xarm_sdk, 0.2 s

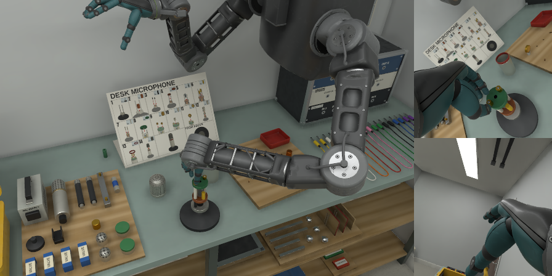R 583 -62 629, 76 30 -57, 61 -7 79, 96, tips 15 -12 123, 21 106 124, 4 106 125, -13 107 122. L 414 122 201, 0 0 -100, 20 98 0, 19, tips 15 -30 124, 24 -64 125, 6 -64 125, -10 -40 66. Base. Camera 734 885 1009, -33 -71 -62, -91 41 2
right.set_servo_cartesian([582.6, -62.2, 629.4, 125.9, -13.9, 101.9])
right.set_gripper_position(850)
right.move_thumb(15.0, -12.1, 123.1)
right.move_index(21.1, 105.7, 124.2)
right.move_middle(4.0, 106.3, 125.3)
right.move_ring(-12.5, 106.7, 121.6)
left.set_servo_cartesian([414.2, 122.2, 200.7, -179.9, 0.2, 168.4])
left.set_gripper_position(171)
left.move_thumb(14.6, -29.5, 124.0)
left.move_index(23.8, -63.6, 125.3)
left.move_middle(6.2, -64.0, 124.9)
left.move_ring(-10.0, -39.9, 65.9)
base.move(0.0, 0.0, 0.0)

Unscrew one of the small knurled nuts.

right.set_servo_cartesian([582.6, -62.3, 629.3, 125.9, -13.8, 101.9])
right.move_thumb(14.9, -12.0, 123.1)
left.set_servo_cartesian([414.6, 121.1, 188.6, -180.1, -0.1, 168.4])
left.set_gripper_position(174)
left.move_thumb(14.7, -29.2, 124.1)
left.move_middle(6.1, -64.0, 124.9)
left.move_ring(-10.0, -39.9, 66.0)
base.move(-0.1, 0.0, 0.0)
